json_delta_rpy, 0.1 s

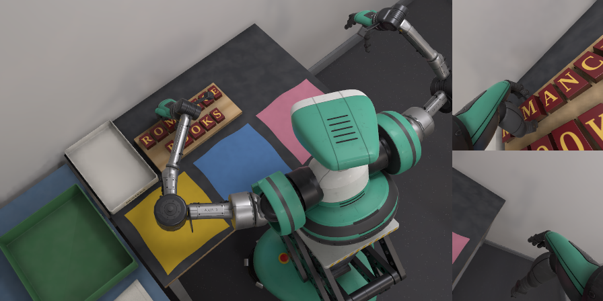R 495 -348 179, 0 0 -100, 100 0 0, 96, tips 15 -12 123, 21 106 124, 4 106 125, -13 107 122, -28 104 102. L 588 342 46, -2 17 -99, -98 -21 -1, 45, tips 14 -17 124, 24 -77 125, 6 -77 126, -10 -43 56, -22 -42 51. Base. Camera -265 517 1520, 40 -18 -90, -47 -88 -4

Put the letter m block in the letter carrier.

{"left": {"position": {"x": 0.1, "y": -0.1, "z": -1.2}, "grip": 0.32}}
